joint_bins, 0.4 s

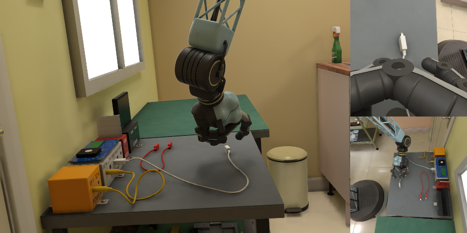R joints -3 68 -1 88 142 -60 47, 659 -127 862, -39 -55 -73, -91 33 24, 20, tips 0 -13 166, 30 -52 58, 0 31 178, -30 -53 56. Torso joints 678. Camera 1006 782 1126, -22 -96 -20, -97 24 -10

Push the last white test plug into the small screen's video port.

133 134 126 125 125 133 127 34 128 128 128 128 128 128 128 128 128 128 128 128 128
